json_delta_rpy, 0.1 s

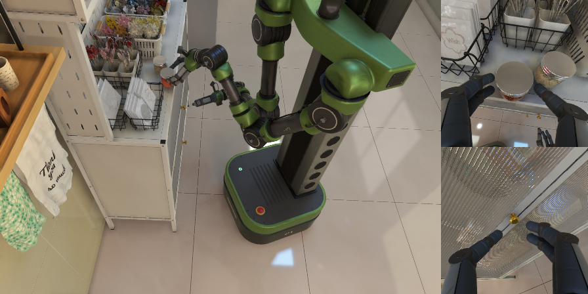R 305 -443 523, 89 -25 -39, -46 -62 -64, 39, tips 0 -29 145, 12 27 147, -12 27 147. L 459 -309 870, 73 -23 -64, -30 -95 0, 65, tips 0 41 145, 12 -41 147, -12 -41 147. Camera 696 745 1798, -26 -55 -80, -93 35 6

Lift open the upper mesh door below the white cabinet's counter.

{"left": {"position": {"x": 1.5, "y": 0.0, "z": -0.3}, "grip": 0.45, "thumb": {"thumb_x": 0.0, "thumb_y": -2.8, "thumb_z": 0.0}, "index": {"index_x": 0.0, "index_y": 2.7, "index_z": 0.0}, "middle": {"middle_x": 0.0, "middle_y": 2.7, "middle_z": 0.0}}}
